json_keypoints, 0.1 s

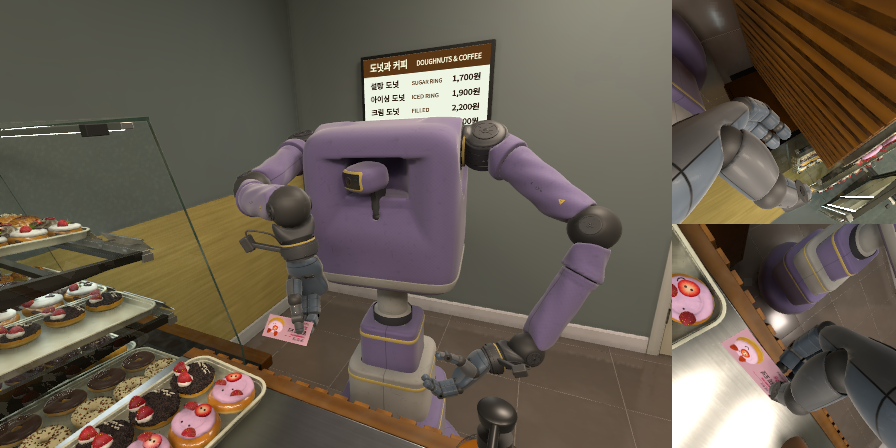R 587 -5 1084, 66 23 -72, -74 3 -67, 0, tips 17 32 105, 26 44 107, 7 44 107. L 373 187 881, 34 -87 36, -12 34 93, 53, tips 17 -6 105, 26 -75 106, 7 -75 106. Camera 1048 269 1422, -88 -38 -29, -38 92 -6
{"right": {"points": [508.3, -32.8, 1169.8, 594.4, -5.2, 1090.3, 579.5, -4.6, 1076.9], "thumb": [16.9, 31.8, 104.9], "index": [26.3, 43.7, 106.5], "middle": [7.2, 43.7, 106.5]}, "left": {"points": [332.0, 290.6, 837.4, 368.7, 199.2, 915.2, 377.7, 174.1, 846.9], "thumb": [16.6, -5.7, 105.5], "index": [26.3, -74.7, 106.3], "middle": [7.2, -74.7, 106.3]}}

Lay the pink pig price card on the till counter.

{"right": {"points": [508.2, -33.4, 1149.2, 594.4, -5.9, 1069.7, 579.2, -5.3, 1056.1], "thumb": [17.8, 40.7, 101.9], "index": [26.3, 38.0, 103.7], "middle": [7.2, 40.2, 104.4]}, "left": {"points": [331.8, 290.4, 817.3, 368.5, 198.9, 894.9, 377.5, 174.0, 826.9], "thumb": [16.7, -5.8, 105.5], "index": [26.3, -74.5, 106.2], "middle": [7.2, -75.0, 106.3]}}
